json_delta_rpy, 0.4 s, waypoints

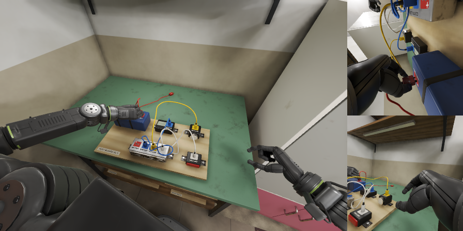R 410 -83 161, 6 79 -61, 76 35 54, 11, tips 13 22 105, 13 56 105, 6 36 62, -8 34 56, -18 33 50. L 434 398 108, 83 14 -54, -24 97 -11, 5, tips 10 -29 103, 13 -55 105, 5 -38 53, -8 -36 47, -18 -35 43. Base. Head 29 46. Camera 121 38 546, 61 34 -72, 48 -88 0

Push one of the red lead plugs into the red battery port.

{"right": {"position": {"x": 0.2, "y": 0.1, "z": -0.1}, "rotation": {"roll": 0.0, "pitch": 0.1, "yaw": 0.0}, "thumb": {"thumb_x": -0.1, "thumb_y": 0.1, "thumb_z": 0.0}, "index": {"index_x": -0.1, "index_y": -0.1, "index_z": 0.0}, "middle": {"middle_x": -0.1, "middle_y": 0.0, "middle_z": 0.0}, "little": {"little_x": 0.2, "little_y": 0.0, "little_z": 0.1}}, "left": {"position": {"x": 0.5, "y": 0.2, "z": -11.1}, "rotation": {"roll": -2.7, "pitch": -0.3, "yaw": 0.0}, "grip": 0.00, "thumb": {"thumb_x": 6.7, "thumb_y": -27.8, "thumb_z": -14.2}, "index": {"index_x": 6.2, "index_y": 30.1, "index_z": -15.0}, "middle": {"middle_x": -0.1, "middle_y": 0.4, "middle_z": -0.4}, "ring": {"ring_x": -0.1, "ring_y": -0.1, "ring_z": -0.2}, "little": {"little_x": 0.3, "little_y": 0.0, "little_z": 0.0}}, "base": {"forward": -0.1, "left": 0.0, "turn_left": 0.0}}
